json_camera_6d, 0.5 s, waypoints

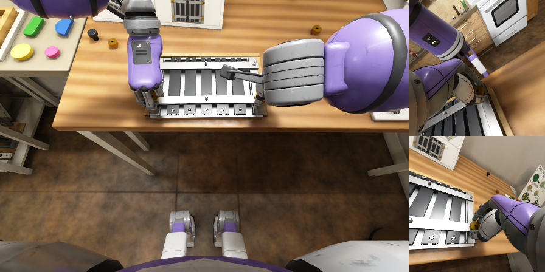R 138 -100 449, 0 36 93, 41 -85 33, 25, tips 16 27 124, 24 66 126, 7 66 126, -10 43 56. L -128 -97 448, 0 36 93, -2 -93 36, 25, tips 15 -25 125, 23 -65 126, 5 -64 125, -10 -43 55. Base. Head 0 69. Camera 433, 0 -36 -93
{"right": {"position": [0.138, -0.100, 0.449], "rotation": [-0.912, -0.382, 0.147, 0.410, -0.851, 0.328], "gripper": 0.025, "thumb": [0.016, 0.027, 0.124], "index": [0.024, 0.066, 0.126], "middle": [0.007, 0.066, 0.126], "ring": [-0.010, 0.043, 0.056]}, "left": {"position": [-0.128, -0.097, 0.448], "rotation": [-1.000, 0.016, -0.007, -0.018, -0.933, 0.360], "gripper": 0.025, "thumb": [0.015, -0.025, 0.125], "index": [0.023, -0.065, 0.126], "middle": [0.005, -0.064, 0.125], "ring": [-0.010, -0.043, 0.055]}, "base": [0.000, 0.000, 0.000], "head": [-0.001, 1.200]}

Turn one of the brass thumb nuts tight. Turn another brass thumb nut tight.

{"right": {"position": [0.139, -0.099, 0.449], "rotation": [-0.853, 0.486, -0.188, -0.521, -0.794, 0.314], "gripper": 0.034, "thumb": [0.015, 0.022, 0.124], "index": [0.024, 0.071, 0.126], "middle": [0.007, 0.072, 0.126], "ring": [-0.010, 0.040, 0.065]}, "left": {"position": [-0.124, -0.096, 0.447], "rotation": [-0.548, 0.780, -0.303, -0.837, -0.510, 0.199], "gripper": 0.034, "thumb": [0.015, -0.022, 0.125], "index": [0.024, -0.071, 0.126], "middle": [0.006, -0.071, 0.125], "ring": [-0.010, -0.041, 0.065]}, "base": [0.000, 0.000, 0.000], "head": [-0.001, 1.200]}
